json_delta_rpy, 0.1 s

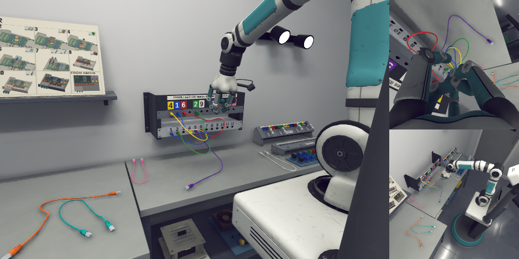R 557 19 1162, 30 0 -95, 1 100 0, 20, tips 0 -22 145, -14 4 115, 10 14 147, -10 13 146, 21 7 90. Base. Camera -144 447 1308, 87 -40 -27, -41 -91 2

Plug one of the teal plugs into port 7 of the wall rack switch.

{"arm": {"position": {"x": -7.6, "y": 22.3, "z": -2.7}, "rotation": {"roll": 2.3, "pitch": 1.1, "yaw": -5.5}, "grip": 0.05, "thumb": {"thumb_x": 0.0, "thumb_y": 12.9, "thumb_z": -12.0}, "index": {"index_x": 40.6, "index_y": -13.2, "index_z": 39.5}, "middle": {"middle_x": -3.9, "middle_y": -5.9, "middle_z": -12.0}, "ring": {"ring_x": 5.0, "ring_y": -6.2, "ring_z": -13.0}, "little": {"little_x": -32.5, "little_y": -9.7, "little_z": 47.1}}}
